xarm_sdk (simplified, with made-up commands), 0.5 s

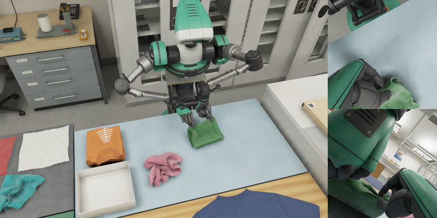R 510 -79 871, 73 20 -65, 63 17 76, 0, tips 10 42 122, 16 59 126, 7 45 63, -10 43 56, -22 42 51. L 477 40 870, 73 22 -65, 62 19 76, 0, tips 19 -37 124, 16 -57 124, 7 -45 62, -10 -43 56, -22 -42 51. Base. Camera 1510 -416 2077, -69 12 -71, 17 98 -1
right.set_servo_cartesian([509.7, -78.6, 871.2, 130.7, -0.1, 105.0])
right.set_gripper_position(0)
right.move_thumb(10.0, 41.7, 122.2)
right.move_index(16.4, 58.8, 125.5)
right.move_middle(6.6, 44.9, 62.7)
right.move_ring(-10.1, 43.0, 56.0)
right.move_little(-22.1, 41.5, 50.6)
left.set_servo_cartesian([477.3, 39.9, 869.9, 130.6, -0.1, 107.2])
left.set_gripper_position(0)
left.move_thumb(19.4, -37.0, 124.1)
left.move_index(16.2, -56.7, 123.7)
left.move_middle(6.6, -44.9, 62.5)
left.move_ring(-9.9, -42.6, 55.7)
left.move_little(-22.1, -41.6, 51.1)
base.move(0.0, 0.0, 0.0)

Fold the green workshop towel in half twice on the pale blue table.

right.set_servo_cartesian([489.2, -84.5, 846.2, 133.9, -0.1, 105.0])
right.move_thumb(17.3, 59.3, 115.2)
right.move_index(19.9, 36.4, 115.7)
right.move_middle(6.5, 45.0, 63.5)
right.move_ring(-10.6, 42.4, 56.7)
right.move_little(-21.6, 41.5, 50.9)
left.set_servo_cartesian([457.1, 33.6, 844.3, 133.6, -0.1, 107.1])
left.move_thumb(17.4, -57.4, 115.4)
left.move_index(18.9, -39.0, 116.2)
left.move_middle(6.5, -44.9, 62.9)
left.move_ring(-10.0, -42.8, 55.5)
left.move_little(-21.7, -41.6, 51.1)
base.move(0.1, 0.1, 0.0)
